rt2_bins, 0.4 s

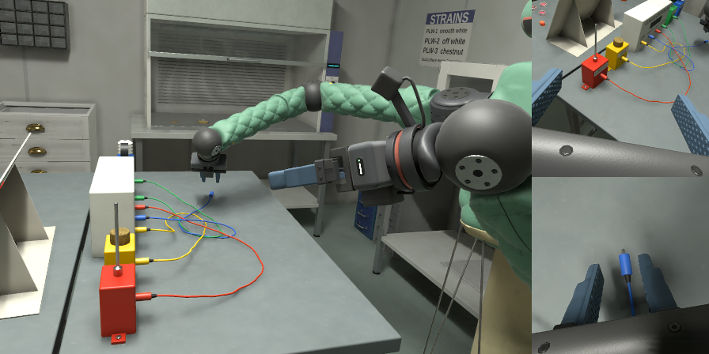R 522 -827 74, -39 -54 -75, -82 57 1, 36. L 861 25 362, 20 -91 -37, -98 -19 -7, 110. Camera 1222 410 512, -58 -77 -28, -81 58 7

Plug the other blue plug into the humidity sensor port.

0 125 127 121 128 128 128 172 128 128 128 128 128 128 0
